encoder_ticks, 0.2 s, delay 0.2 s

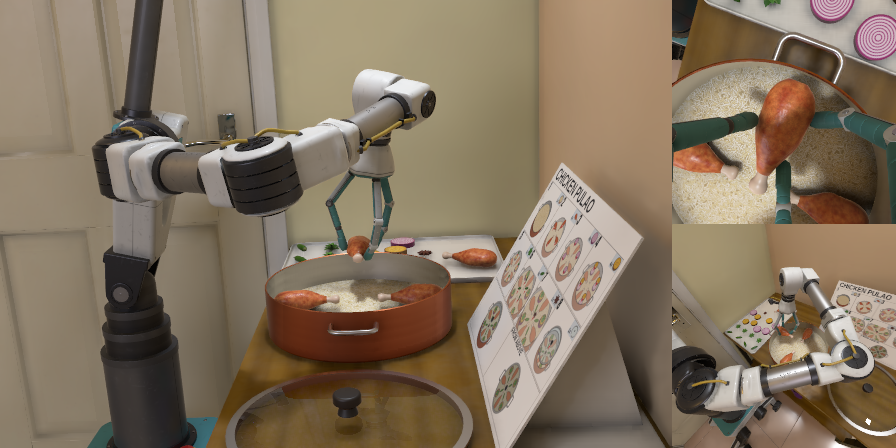R joints 107 47 -82 103 -75 101 -112, 499 -139 117, -16 8 -98, 97 -16 -17, 52, tips 0 -34 199, 28 16 200, -27 15 200. Torso joints 174. Base. Camera 563 -1601 549, -7 96 -25, 100 6 -7
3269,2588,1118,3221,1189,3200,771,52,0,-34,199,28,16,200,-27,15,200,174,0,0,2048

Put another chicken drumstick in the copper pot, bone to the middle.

3266,2590,1117,3222,1187,3199,771,38,0,-26,198,21,10,198,-21,9,198,174,0,0,2048
